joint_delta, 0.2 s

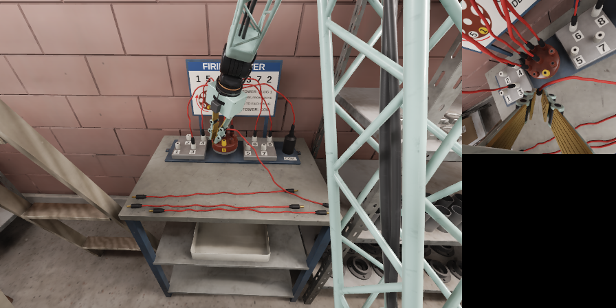R joints -4 23 111 19 29 39, 791 104 162, 29 18 -94, -72 -60 -34, 15. Torso joints 28. Base. Head -12 37. Camera 65 192 612, 78 -17 -60, -21 -98 0

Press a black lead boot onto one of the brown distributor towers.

R487494501376481544485 B500500500 E500500
